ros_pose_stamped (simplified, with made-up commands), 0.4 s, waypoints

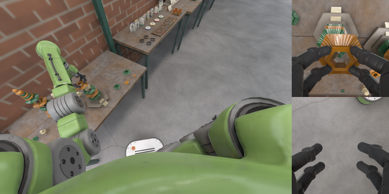R 168 -503 193, 0 0 -100, 58 81 0, 57, tips 18 -37 146, 18 36 147, -18 36 146, -18 -36 147. L 579 390 273, -1 0 -100, -77 64 0, 29, tips 19 23 146, 18 -23 145, -18 -22 146, -18 23 145. Base. Camera 97 -9 826, 48 -7 -87, -15 -99 0
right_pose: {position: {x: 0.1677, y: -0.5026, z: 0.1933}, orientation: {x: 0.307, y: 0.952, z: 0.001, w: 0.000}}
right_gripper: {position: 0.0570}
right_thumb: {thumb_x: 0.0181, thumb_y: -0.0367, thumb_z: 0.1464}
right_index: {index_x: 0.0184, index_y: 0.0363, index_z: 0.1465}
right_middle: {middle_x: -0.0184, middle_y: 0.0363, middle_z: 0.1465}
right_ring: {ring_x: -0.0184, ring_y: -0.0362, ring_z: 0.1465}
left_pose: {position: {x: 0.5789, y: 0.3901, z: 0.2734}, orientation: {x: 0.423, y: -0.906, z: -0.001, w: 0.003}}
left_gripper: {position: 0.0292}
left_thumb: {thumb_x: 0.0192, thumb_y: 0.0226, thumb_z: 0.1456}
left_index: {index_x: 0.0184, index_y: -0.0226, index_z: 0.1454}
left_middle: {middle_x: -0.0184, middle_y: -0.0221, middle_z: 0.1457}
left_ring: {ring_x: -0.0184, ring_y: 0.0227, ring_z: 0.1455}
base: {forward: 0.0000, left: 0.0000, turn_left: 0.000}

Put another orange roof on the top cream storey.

right_pose: {position: {x: 0.1675, y: -0.5028, z: 0.1933}, orientation: {x: 0.307, y: 0.952, z: 0.001, w: 0.001}}
right_gripper: {position: 0.0574}
right_index: {index_x: 0.0184, index_y: 0.0364, index_z: 0.1465}
right_middle: {middle_x: -0.0184, middle_y: 0.0371, middle_z: 0.1465}
right_ring: {ring_x: -0.0184, ring_y: -0.0372, ring_z: 0.1466}
left_pose: {position: {x: 0.5999, y: 0.3825, z: 0.2654}, orientation: {x: 0.420, y: -0.907, z: 0.002, w: -0.005}}
left_gripper: {position: 0.0144}
left_thumb: {thumb_x: 0.0187, thumb_y: 0.0050, thumb_z: 0.1389}
left_index: {index_x: 0.0184, index_y: 0.0039, index_z: 0.1348}
left_middle: {middle_x: -0.0184, middle_y: 0.0042, middle_z: 0.1349}
left_ring: {ring_x: -0.0184, ring_y: -0.0038, ring_z: 0.1348}
